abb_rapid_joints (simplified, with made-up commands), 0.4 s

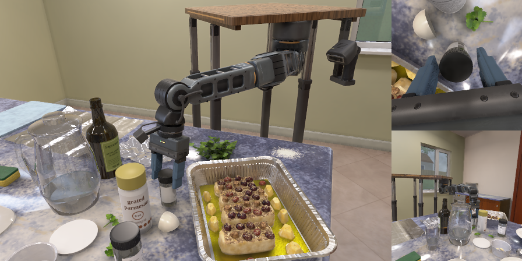R joints 35 100 105 39 76 78 -20, 786 -623 84, 11 -16 -98, -79 -62 1, 63. Torso joints 274. Camera 1432 -697 528, -88 22 -43, 25 97 -4
MoveAbsJ [34.7,100.1,104.7,38.6,75.7,77.7,-20.4], v10, fine, tool0;
g_MoveTo 62.6;
Set_torso [274.4];

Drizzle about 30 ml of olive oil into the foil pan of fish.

MoveAbsJ [34.4,100.2,104.8,39.4,75.9,77.3,-20.9], v10, fine, tool0;
g_MoveTo 59.6;
